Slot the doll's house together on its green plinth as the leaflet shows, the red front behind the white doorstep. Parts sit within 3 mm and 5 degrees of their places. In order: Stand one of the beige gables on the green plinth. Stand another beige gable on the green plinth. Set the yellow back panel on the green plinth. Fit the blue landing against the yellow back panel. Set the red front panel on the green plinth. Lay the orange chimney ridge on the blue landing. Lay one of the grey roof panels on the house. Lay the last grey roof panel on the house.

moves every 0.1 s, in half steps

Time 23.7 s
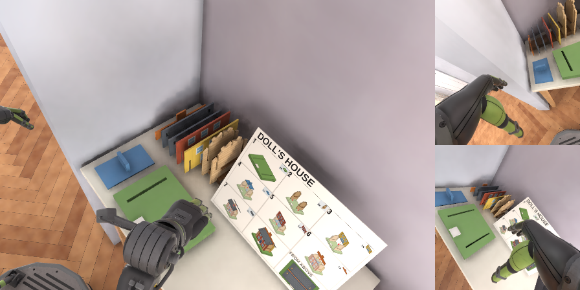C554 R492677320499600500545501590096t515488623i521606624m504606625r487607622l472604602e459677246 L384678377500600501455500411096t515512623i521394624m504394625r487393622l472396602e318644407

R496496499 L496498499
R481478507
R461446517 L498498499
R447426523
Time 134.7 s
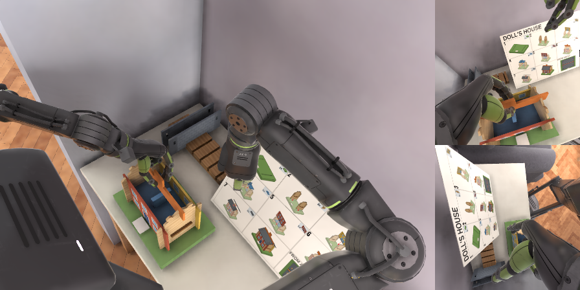C554 R526656357508573568491568427096t515488623i524606624m507606625r490540566l479539559e572624295 L477689359521592467425494434018t515470624i524437625m507437625r490460566l478461559e373638374

L501444504500496500500
L504448516501482502500
L510468530500468506500e525470506
L515486546500456508500e539474510
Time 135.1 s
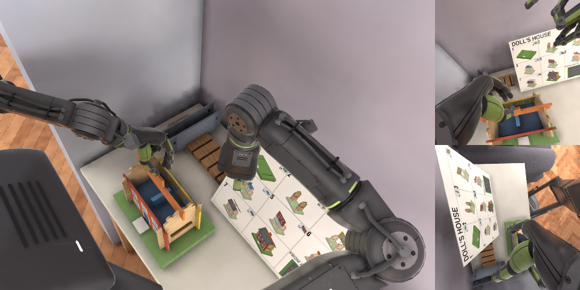C554 R526656357508573568491568427096t515488623i524606624m507606625r490540566l479539559e572624295 L478680363524593471435493424018t515470624i524437625m507437625r490460566l478461559e375631374

L520498558499448510500e550484513
L528504567501446511500e562486515
L539506571501448509500e575488515
R499498498 L551508572501454509500e588492512
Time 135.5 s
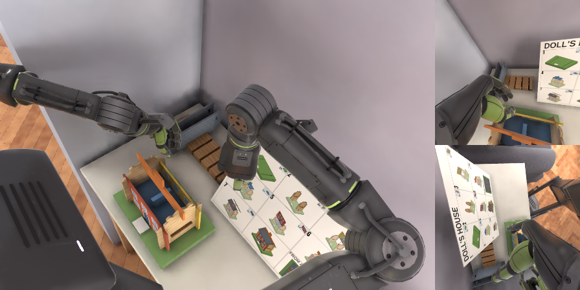C554 R526656357508573568491568427096t515488623i524606624m507606625r490540566l479539559e572624295 L485680378527594480470489405018t515469624i524437625m507437625r490460566l478461559e388628377

L560512577501458509500e596498508
L566514579502460507500e599504503
L566514579502460507500e599510497
L555516580502462507500e599512491
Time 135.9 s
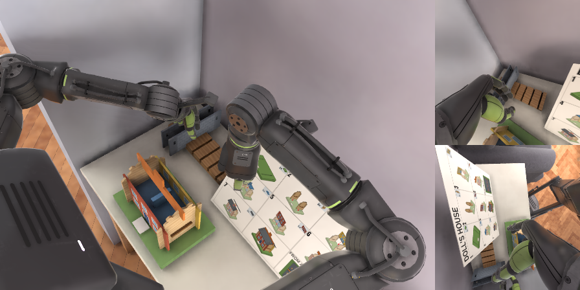C554 R526656357508573568491568427096t515488623i524606624m507606625r490540566l479539559e572624295 L500683396526596489502488401017t515469624i524437625m507437625r490460566l478461559e410628378

L541524577502462507500e586520487
L511534572501464504500e564528490
L483546570501464504500e538528493
L457556566502462507500
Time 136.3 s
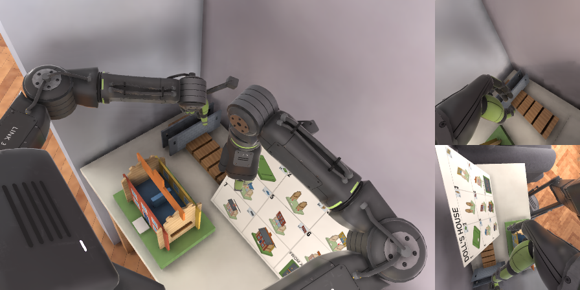C554 R527656357508573568491568427096t515488623i524606624m507606625r490540566l479539559e572624295 L505689411524597495526488404017t515469624i524437625m507437625r490460566l478461559e424633375

L443558564502464507500
L439560563502464507500
L443558558502466507500
L453554544501474504500
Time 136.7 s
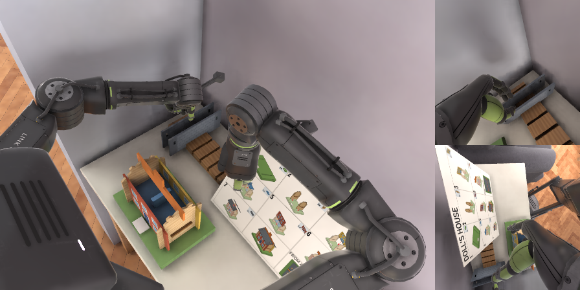C554 R526656357508573568491568427096t515488623i524606624m507606625r490540566l479539559e572624295 L492704428519598502555491417017t515469624i524437625m507437625r490460566l478461559e426642375

L465546531501482502500
L480536519501488502500
L490528505
L496516499
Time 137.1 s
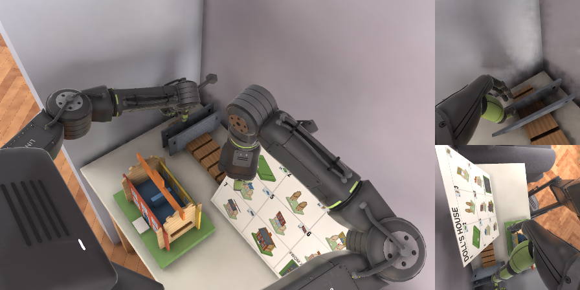C554 R526656357508573568491568427096t515488623i524606624m507606625r490540566l479539559e572624295 L487713433517598504563492423017t515469624i524437625m507437625r490460566l478461559e429648374

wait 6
L496496499
hold
L496496499
hold
hold
hold
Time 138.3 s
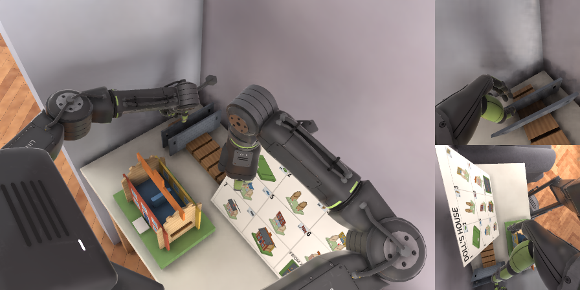C554 R526656357508573568491568427096t515488623i524606624m507606625r490540566l479539559e572624295 L487714433517598504563492423017t515469624i524437625m507437625r490460566l478461559e428648374

L497526497
L497550497t500495500i500504500m500505500e516524490
L497544497e515522492
L496520499t500495500i500504500m500505500
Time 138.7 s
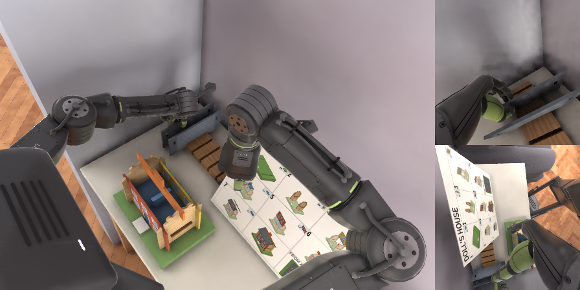C554 R527656357508573568491568427096t515488623i524606624m507606625r490540566l479539559e572624295 L487721433517598504563492423011t515466624i524440625m507440625r490460566l478461559e430652373

L497510495t500495500i500504500m500505500
L497504497t500496500i500504500m500505500
Lt500495500i500504500m500506500
Lt500500499i500505500m500500499
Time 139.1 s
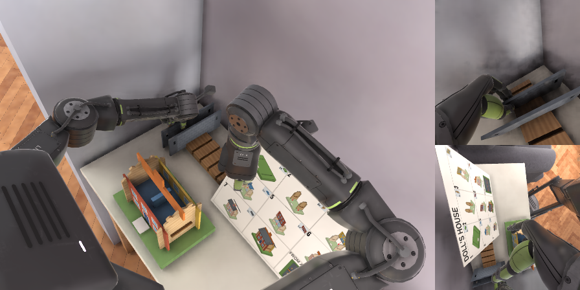C554 R526656357508573568491568427096t515488623i524606624m507606625r490540566l479539559e572624295 L487723433517598504563492423004t515463625i524444625m507445626r490460566l478461559e430653373

Lt501496499i499500500m499502499
Lt501490497i499502499m499504498r500500499l500499499
Lt501485496i499503498m499507498r500500497l501500497
Lt501485495i499506497m499508496l501499497
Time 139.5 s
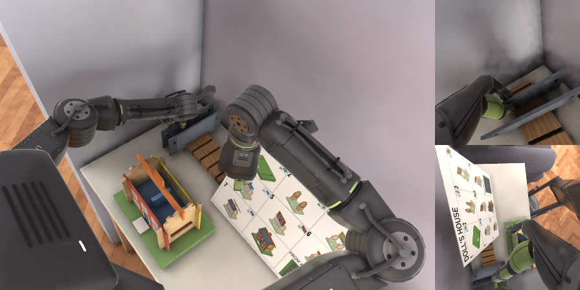C554 R526656357508573568491568427096t515488623i524606624m507606625r490540566l479539559e572624295 L487723433517598504563492423002t515462625i524445625m506445626r490460565l479461558e430653373

L499488498504500501500t501487495r500500497
L499478498507500504500m500508496r500500497l501499498
L499472498507500504500l500500498
L499470498505500504500m500507497r500500497l500500498
